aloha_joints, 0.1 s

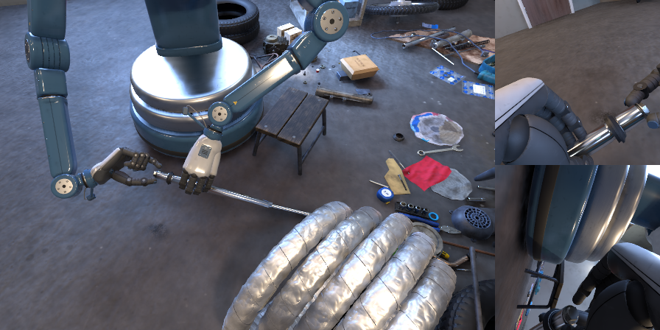R joints 13 25 -30 46 114 -101 161, 467 -171 163, 28 93 -25, -90 34 26, 19, tips 21 38 176, 21 95 178, 9 62 105, -14 57 94, -31 56 84. L joints 31 29 -91 90 -11 -32 95, 505 -57 134, -6 -37 -93, -94 32 -7, 23, tips 21 -44 177, 29 -89 178, 5 -88 178, -18 -88 173, -40 -87 155. Torso joints 23. Camera 1190 78 1002, -64 8 -77, 15 99 -3
[0.540, 0.512, -1.583, 1.576, -0.194, -0.559, 1.652, 0.17, 0.021, -0.044, 0.177, 0.029, -0.089, 0.178, 0.005, -0.088, 0.178, -0.018, -0.088, 0.173, -0.040, -0.087, 0.155, 0.223, 0.429, -0.520, 0.808, 1.990, -1.759, 2.807, 0.14, 0.021, 0.038, 0.176, 0.021, 0.095, 0.178, 0.009, 0.062, 0.105, -0.014, 0.057, 0.094, -0.031, 0.056, 0.084, 0.023]

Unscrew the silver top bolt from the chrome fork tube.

[0.542, 0.514, -1.583, 1.582, -0.191, -0.564, 1.652, 0.06, 0.025, -0.071, 0.168, 0.029, -0.077, 0.174, 0.006, -0.077, 0.173, -0.018, -0.086, 0.172, -0.039, -0.086, 0.155, 0.219, 0.430, -0.519, 0.813, 1.990, -1.757, 2.808, 0.14, 0.021, 0.038, 0.176, 0.021, 0.094, 0.178, 0.009, 0.062, 0.104, -0.014, 0.057, 0.094, -0.030, 0.056, 0.084, 0.023]
